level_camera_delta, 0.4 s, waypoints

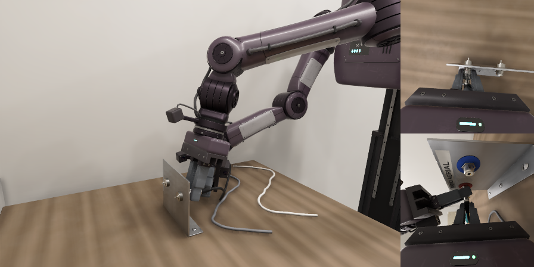R 18 257 519, -14 12 -98, -6 99 13, 9. L -12 255 495, -25 94 -22, -47 9 88, 17. Camera 1133, 1 25 97, 100 -2 0

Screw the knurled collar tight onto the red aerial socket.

R498500501500500500491 L496499502489501494515
